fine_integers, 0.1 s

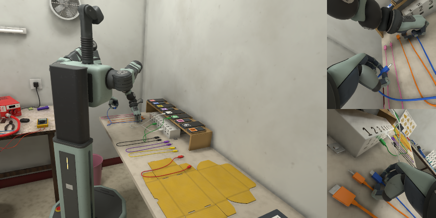R 399 -179 0, 7 -10 -99, -74 -68 1, 14, tips 14 21 90, 15 58 92, 5 37 62, -8 34 55. L 379 18 72, -7 -16 -99, -94 34 1, 3, tips 16 -27 90, 15 -48 92, 6 -37 53, -8 -36 47. Base. Camera -992 -770 647, 91 26 -33, 30 -95 8
39920,-17866,-10,28193,-12347,1639,1414,1420,2069,9046,1463,5831,9206,550,3653,6211,-828,3425,5528,37949,1801,7224,17154,-24557,1361,278,1576,-2728,9035,1532,-4797,9152,571,-3736,5299,-834,-3585,4680,0,0,0

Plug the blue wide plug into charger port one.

39906,-17922,-273,28197,-12342,1650,1424,1422,2048,9047,1466,5837,9202,468,3661,6214,-826,3426,5538,37962,1788,7219,17152,-24557,1359,29,1609,-3158,8884,1638,-4407,8903,571,-3738,5291,-832,-3589,4673,3,19,4
